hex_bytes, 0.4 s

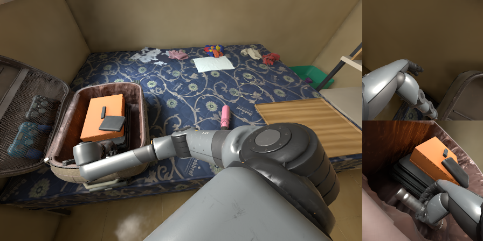R -358 648 307, 3 99 -11, -20 11 97, 22, tips 17 26 124, 25 64 125, 6 64 124, -14 63 121. L -680 388 32, -45 41 79, 70 -39 60, 96, tips 17 13 122, 29 -106 123, 6 -107 125, -18 -107 121. Base. Head -38 50. Camera 722, 0 76 64, 100 0 0

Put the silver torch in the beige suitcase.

8037F37CB7EE8037FEED2800800800800800800800800800800800800800800800800800800000800800800800800800800800800800800800800800800800800
